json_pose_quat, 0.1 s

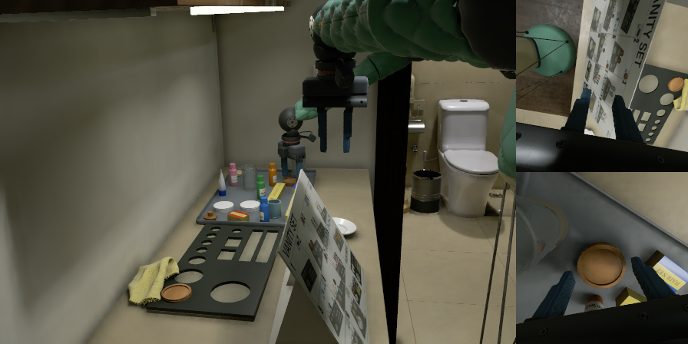R 556 -813 38, 0 0 -100, -49 87 0, 78. L 568 53 382, 0 0 -100, 97 -24 -1, 30. Base. Camera 740 921 620, -3 -95 -31, -100 5 -4
{"right": {"position": [0.556, -0.813, 0.038], "rotation": [0.001, 0.256, -0.967, -0.001], "gripper": 0.078}, "left": {"position": [0.568, 0.053, 0.382], "rotation": [0.003, -0.789, -0.615, 0.001], "gripper": 0.030}, "base": [0.000, 0.000, 0.000]}

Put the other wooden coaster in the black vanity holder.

{"right": {"position": [0.556, -0.812, 0.027], "rotation": [0.001, 0.259, -0.966, -0.001], "gripper": 0.074}}
